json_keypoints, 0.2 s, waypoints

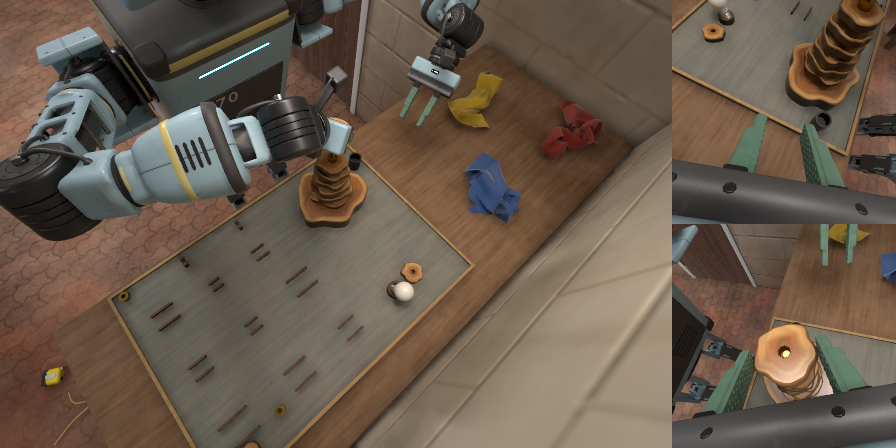R 394 50 312, -30 63 -71, 90 44 1, 64. L 418 290 203, 19 -68 -71, -96 -27 0, 36. Base. Camera 706 -228 794, -29 29 -91, 64 76 4
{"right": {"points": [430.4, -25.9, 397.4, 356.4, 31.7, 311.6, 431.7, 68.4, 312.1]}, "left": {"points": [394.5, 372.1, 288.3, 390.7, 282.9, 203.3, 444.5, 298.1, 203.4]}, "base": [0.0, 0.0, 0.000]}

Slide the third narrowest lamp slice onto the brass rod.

{"right": {"points": [430.9, -25.0, 396.3, 361.3, 34.7, 310.6, 427.7, 67.0, 311.0]}, "left": {"points": [394.7, 372.0, 288.1, 390.8, 282.8, 203.1, 444.6, 298.0, 203.2]}, "base": [-0.1, 0.1, 0.000]}
